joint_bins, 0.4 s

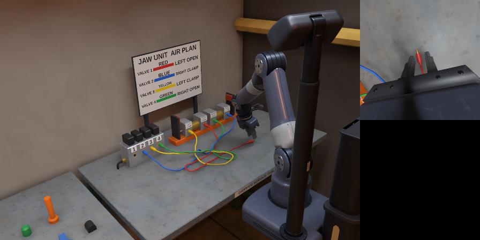R joints 22 35 95 -27 49 95, 442 -232 52, -5 -34 -94, -99 15 0, 28. Torso joints 480. Base. Camera -505 933 868, 72 -54 -43, -63 -78 -7

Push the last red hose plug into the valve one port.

124 145 125 122 118 144 64 128 128 128 128
